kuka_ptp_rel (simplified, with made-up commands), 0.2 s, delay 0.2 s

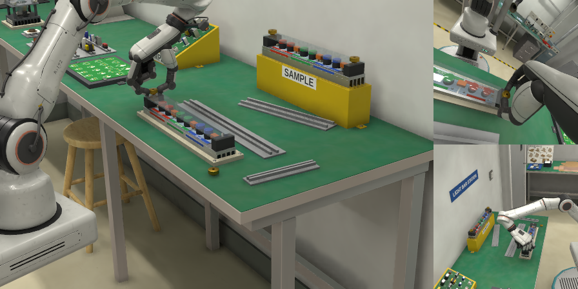R joints -9 37 68 -32 139 162, 565 139 59, -4 0 -100, -91 42 4, 8, tips 24 45 155, 26 85 157, 9 64 89, -15 61 80, -31 59 72. Torso joints 334. Base. Camera -588 -1281 688, 64 66 -39, 71 -71 -3

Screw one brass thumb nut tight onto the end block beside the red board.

PTP_REL {A1 0.10, A2 0.16, A3 -0.30, A4 0.05, A5 0.34, A6 -0.27}
GRIP(12.3)
SET_thumb({thumb_x 0.2, thumb_y -2.2, thumb_z 0.3})
SET_index({index_x -0.2, index_y 2.4, index_z 0.3})
